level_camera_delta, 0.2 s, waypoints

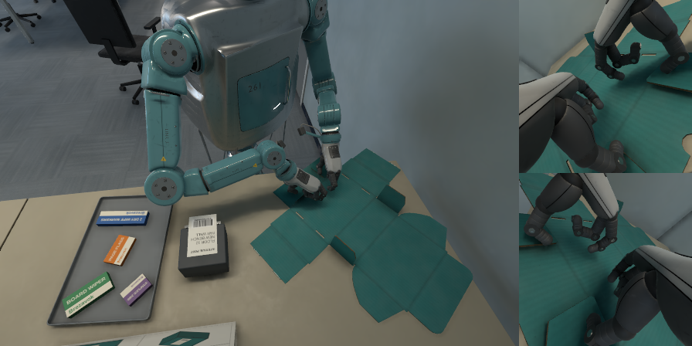R 154 665 433, 11 99 5, 92 -8 -37, 36, tips 16 11 112, 15 82 113, 6 44 74. L 222 665 492, -6 99 -11, -27 9 96, 36, tips 15 -11 112, 15 -82 114, 6 -44 74. Base. Camera 1464, 0 78 62, 100 0 0

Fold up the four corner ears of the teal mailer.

R500501501500500500499t500501499i500500500m501500500 L499501501500500500501t500500501i500500500m500500500 B500500500
